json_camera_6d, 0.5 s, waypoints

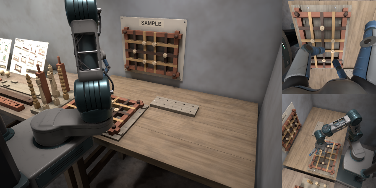R -224 -90 1042, 3 87 49, 95 -17 25, 40, tips 0 -29 157, 124 0 138, 0 29 157, -124 0 138. Base. Camera 1410, -3 -87 -48
{"arm": {"position": [-0.224, -0.090, 1.042], "rotation": [-0.296, -0.457, 0.839, 0.955, -0.169, 0.245], "gripper": 0.040, "thumb": [0.000, -0.029, 0.157], "index": [0.124, 0.000, 0.138], "middle": [0.000, 0.029, 0.157], "ring": [-0.124, 0.000, 0.138]}, "base": [0.000, 0.000, 0.000]}

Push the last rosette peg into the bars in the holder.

{"done": true}
